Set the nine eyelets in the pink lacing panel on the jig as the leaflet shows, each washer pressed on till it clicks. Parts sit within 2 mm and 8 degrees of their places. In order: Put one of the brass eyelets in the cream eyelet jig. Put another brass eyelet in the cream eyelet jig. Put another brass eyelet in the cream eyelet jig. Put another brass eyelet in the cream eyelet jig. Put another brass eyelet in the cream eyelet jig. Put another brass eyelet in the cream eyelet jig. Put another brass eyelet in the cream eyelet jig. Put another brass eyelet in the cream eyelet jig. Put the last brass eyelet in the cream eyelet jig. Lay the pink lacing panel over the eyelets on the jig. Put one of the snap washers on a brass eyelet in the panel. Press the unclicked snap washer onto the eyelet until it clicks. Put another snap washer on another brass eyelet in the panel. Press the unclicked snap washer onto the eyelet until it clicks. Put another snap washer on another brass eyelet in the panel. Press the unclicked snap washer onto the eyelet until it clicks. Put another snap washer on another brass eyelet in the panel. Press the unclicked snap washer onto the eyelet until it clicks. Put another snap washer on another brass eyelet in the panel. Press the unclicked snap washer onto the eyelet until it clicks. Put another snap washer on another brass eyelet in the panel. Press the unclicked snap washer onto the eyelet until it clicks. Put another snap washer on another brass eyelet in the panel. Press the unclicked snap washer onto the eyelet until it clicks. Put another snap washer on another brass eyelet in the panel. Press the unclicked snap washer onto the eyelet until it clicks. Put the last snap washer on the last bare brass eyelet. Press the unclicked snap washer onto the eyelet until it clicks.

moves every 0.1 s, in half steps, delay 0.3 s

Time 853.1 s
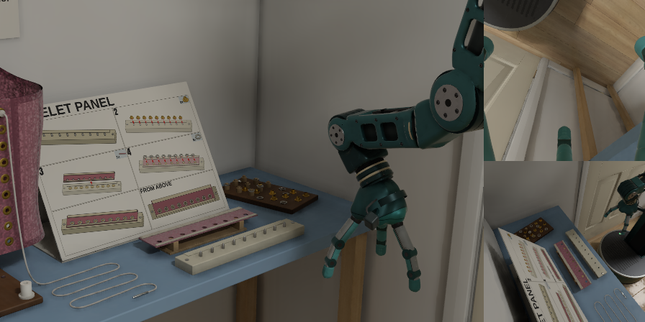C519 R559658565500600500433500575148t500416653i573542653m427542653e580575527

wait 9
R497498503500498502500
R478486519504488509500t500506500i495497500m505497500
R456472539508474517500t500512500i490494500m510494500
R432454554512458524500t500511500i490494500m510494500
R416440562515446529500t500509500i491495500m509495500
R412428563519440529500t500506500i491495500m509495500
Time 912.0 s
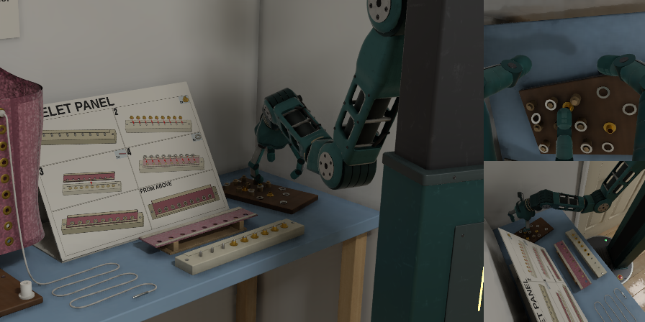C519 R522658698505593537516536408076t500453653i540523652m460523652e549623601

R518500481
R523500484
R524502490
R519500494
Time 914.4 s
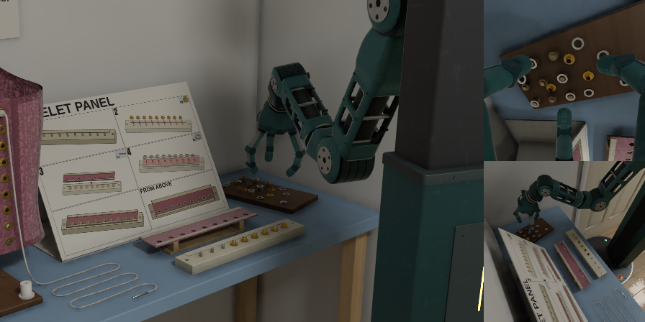C519 R517651684488599507505507400076t500453653i540523652m460523652e548620607

R463508474468506513500
R468512477472506511500
R480516486483504506500
R493514495493502504500
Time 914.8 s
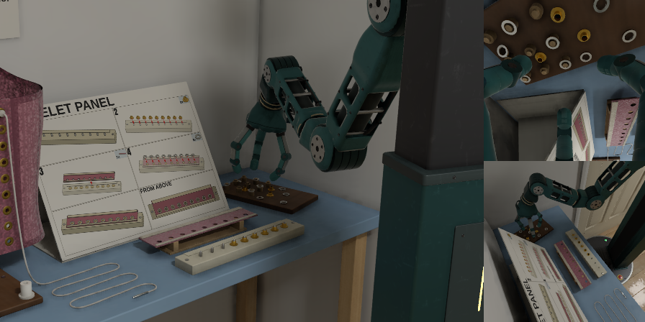C519 R508652677477596484501484401076t500453653i540523652m460523652e545616613

R500508500
R502504500
hold
hold
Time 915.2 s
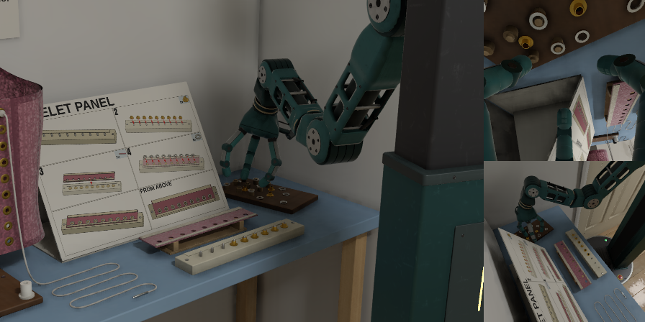C519 R504655674473593474499473404076t500453653i540523652m460523652e545615614

R500508502
R500516502
R502516502
R502512502
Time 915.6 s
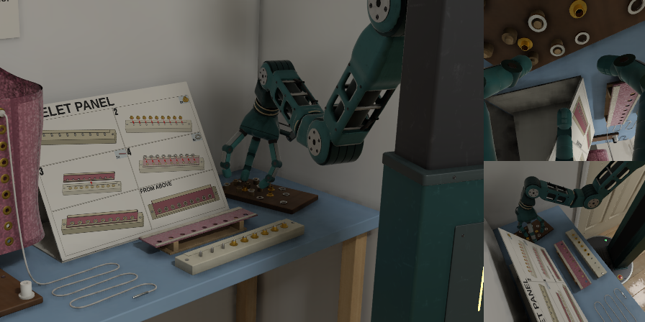C519 R504655674473593474499473404076t500453653i540523652m460523652e545616614

R500508500
R500508498
R503504495
R510502490
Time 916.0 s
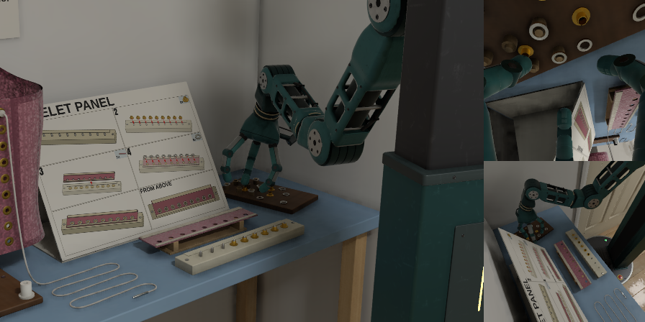C519 R505658675473593474499473404076t500453653i540523652m460523652e545616613

R517502486
R525502482
R527500482
R529500483
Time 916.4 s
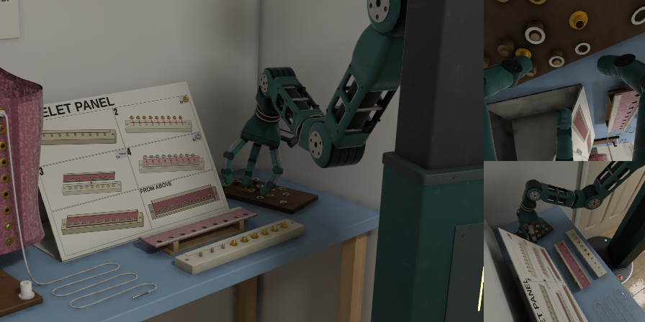C519 R506659673473593475499474404076t500454653i540523652m460523652e546617612

R531502491
R530502497
R532502505
R532500507
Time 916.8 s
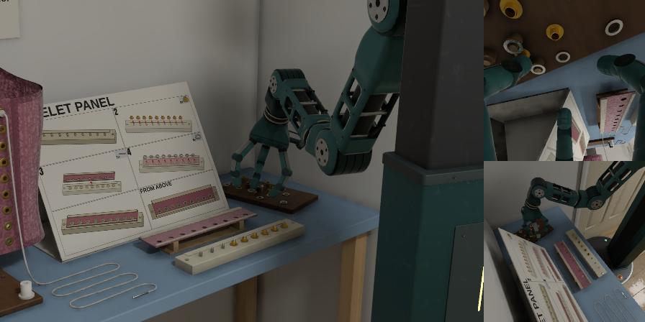C519 R512659670473593475499474404076t500454653i540523652m460523652e550620608

R530500505t500499500
R527500500
R522500497
R518500496
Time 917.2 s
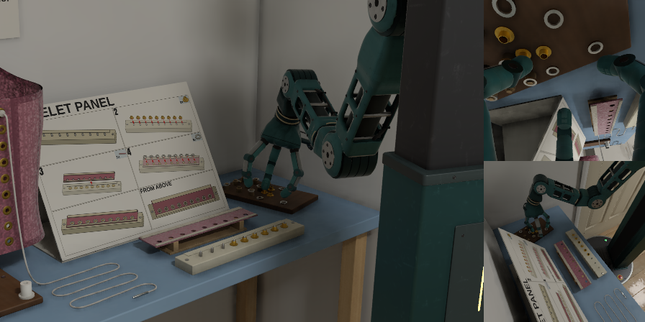C519 R518659671473593475500473404076t500454653i540523652m460523652e552620608

hold
R502496500
R500490500
R498484500
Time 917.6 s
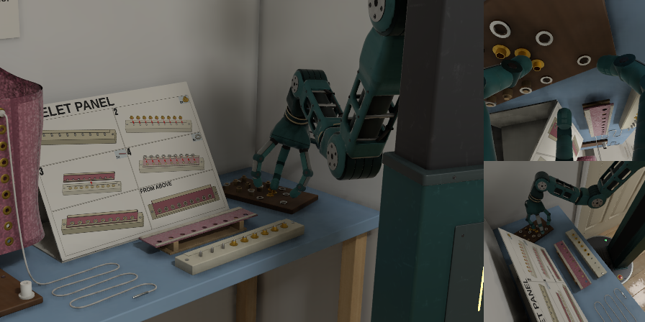C519 R522659670473593475499473404076t500454653i540523652m460523652e554621607

R500482500
R500484500
hold
hold
